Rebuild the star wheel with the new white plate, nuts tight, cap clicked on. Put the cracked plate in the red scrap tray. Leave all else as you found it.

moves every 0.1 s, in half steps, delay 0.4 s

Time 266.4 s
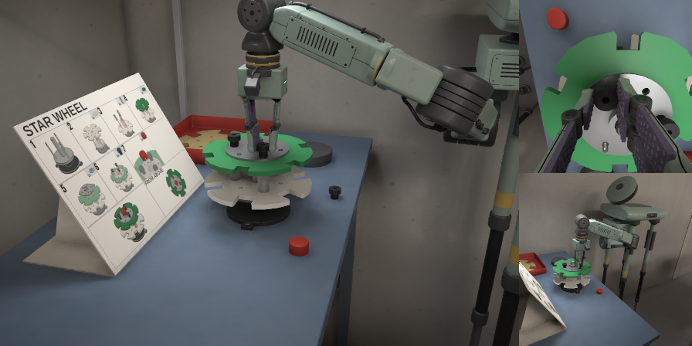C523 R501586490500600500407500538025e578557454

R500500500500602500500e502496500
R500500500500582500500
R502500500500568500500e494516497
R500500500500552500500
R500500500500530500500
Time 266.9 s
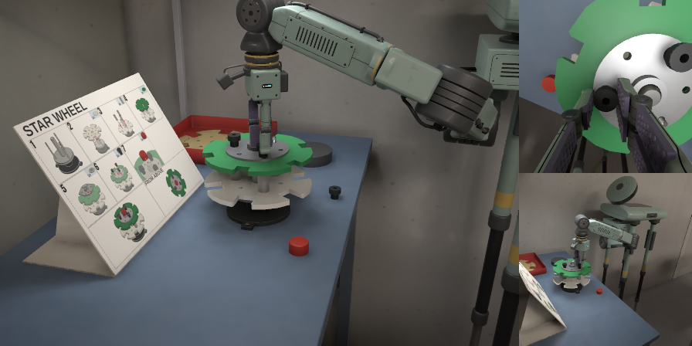C523 R501586490500600500495500600026e578556454

R500500500500512500500
hold
hold
R502500500500504500510
hold
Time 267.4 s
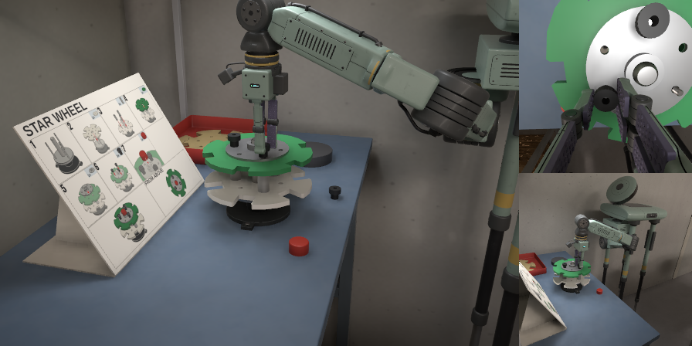C523 R501586490500600500532500595025e576559454

hold
hold
hold
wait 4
R498500500
hold
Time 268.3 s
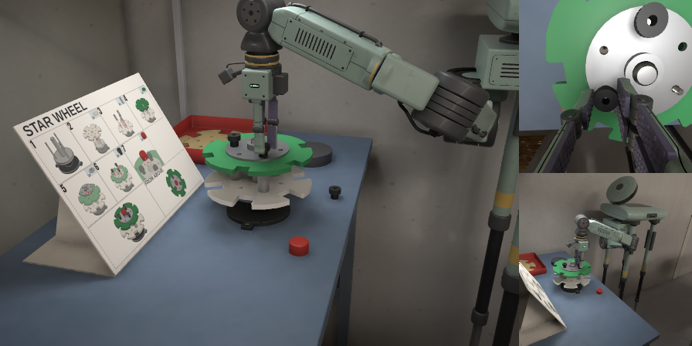C523 R501586490500600500534500594033e576559454

hold
hold
R504478501500492500500
R509460506500482500500e507470509
R531458521500458500500e521462505
R557472537500434500500
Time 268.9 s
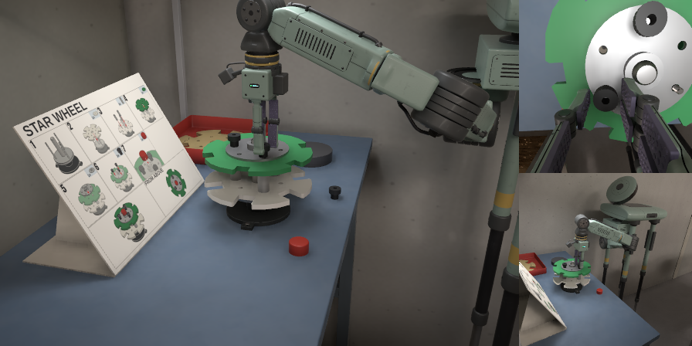C523 R501586490500600500534500594035e576559454

R575486550500418500500e540484488
R586494558500408500500e539492486
R588506560502406500500e537498486
R588514558502406498500e533502485
R583532553502404498500e532504487
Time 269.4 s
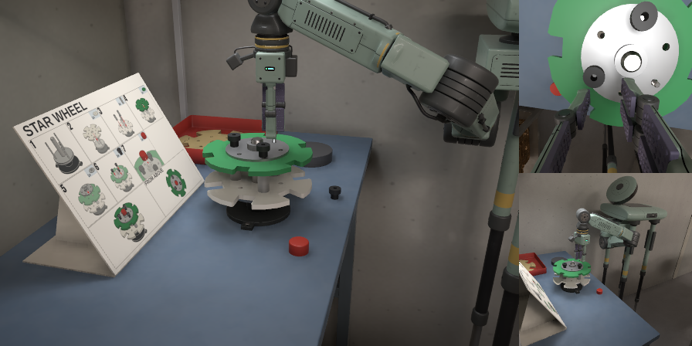C523 R510578496500600500497500600035e583552454

R573550550502406498500e534502487
R564572544502402498500e534502489
R546592529502400498500e522516487
R527604518502400498500e516522486
R513610508502400500500e512520488
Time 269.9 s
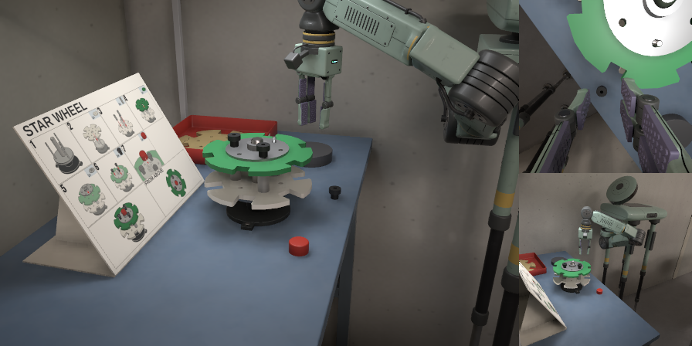C523 R530581510499600499427499568035e591552450

R506594503502416500500e502530486
R502568502502442500500e496528489
R500542500502468500500e498514498
R500518500
R502502500500498500500
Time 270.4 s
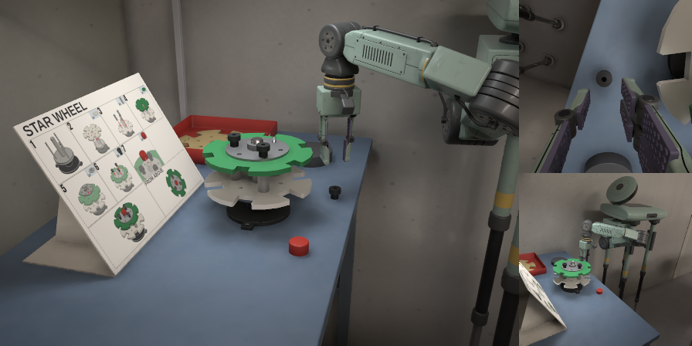C523 R541607517500600499402499481035e597555447

R500498500
hold
R500508500
R500522500
R500530500
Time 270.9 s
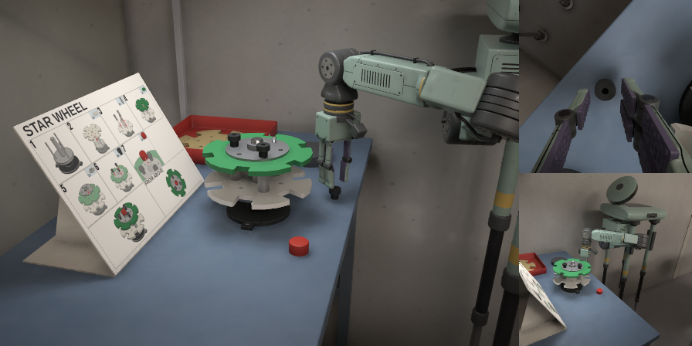C523 R542617517500600500411500454035e597558446

R500526500
R500516500
hold
R500502500
R500500500500500500484
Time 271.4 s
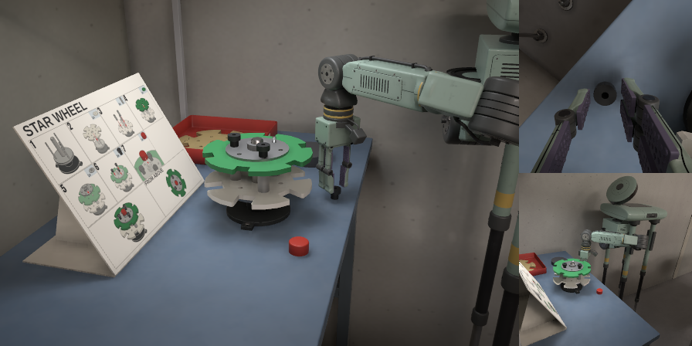C523 R541621517500600500411500454035e596561445

hold
hold
hold
hold
hold
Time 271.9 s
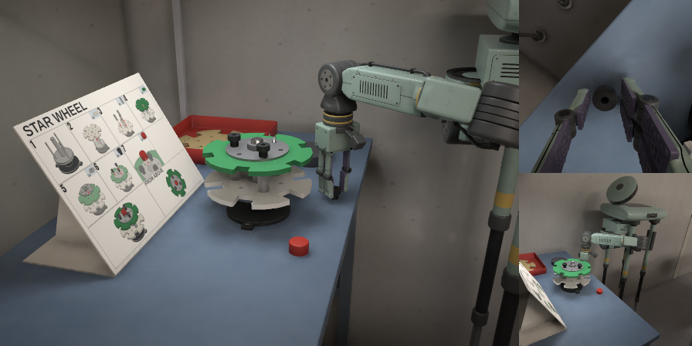C523 R541623517500600500411500454033e596561445

hold
hold
R500476500500476500500
R500450500500446500500e505482505
R498434500500422500500e505478507
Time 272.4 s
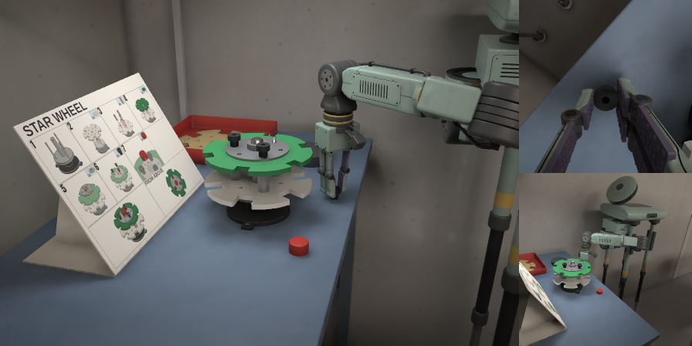C523 R541623517500600500411500454025e596561445

R494430499500404500500e503474509
R490428498500396500500e498472512
R486430498500396500500e488484510
R480428497500394500500e478492509
R476432496500394500500e472496510
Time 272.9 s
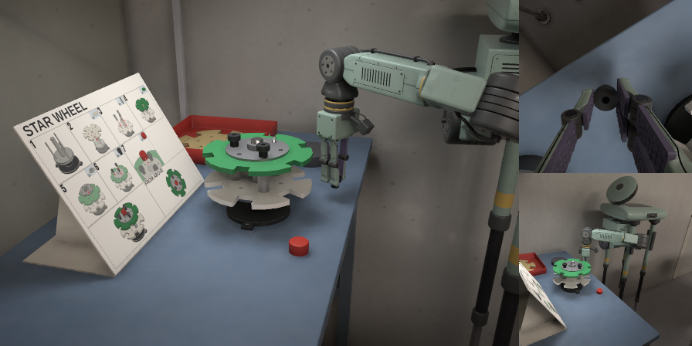C523 R541612517500600500441500419025e597556447

R469438493500394500500e472490514
R461442492500396500500e467490517
R449450492500394500500e457496518
R441462491500392500500e454498519
R433474487500394500500e458496520
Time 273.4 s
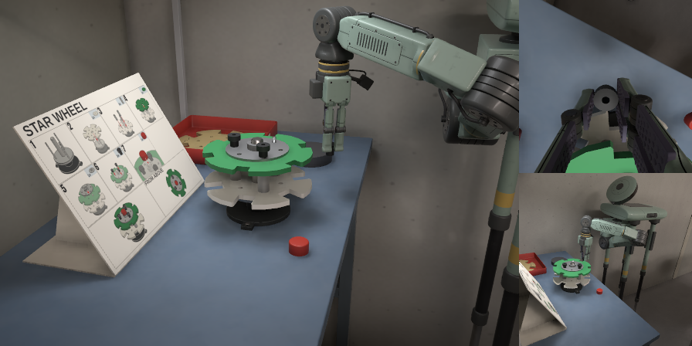C523 R536593516500600500534500406025e592553450

R429482487498392502500e460494522
R429488487498396502500e462492522
R433492487500400502500e466492523
R447502490500418502500e479492517
R465512492500442502500
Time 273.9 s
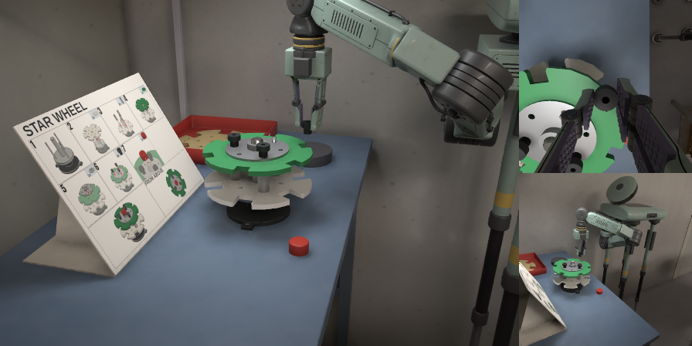C523 R521581514501600501598499478025e581551455

R484510498500472502500
R496504499500492502500
hold
hold
hold
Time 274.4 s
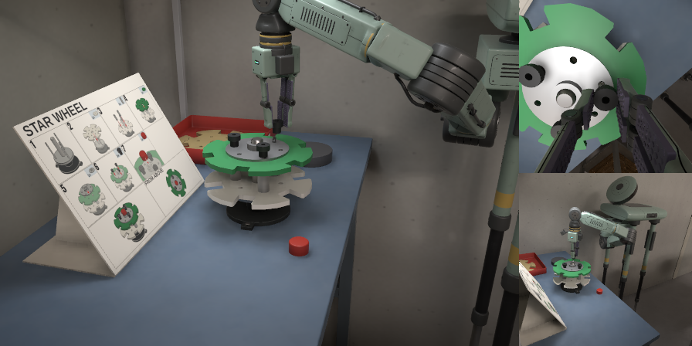C523 R508581511501600501588499547025e575550459

R500504500
R500508498
R500512498
R500512500
R500510500
R500510500
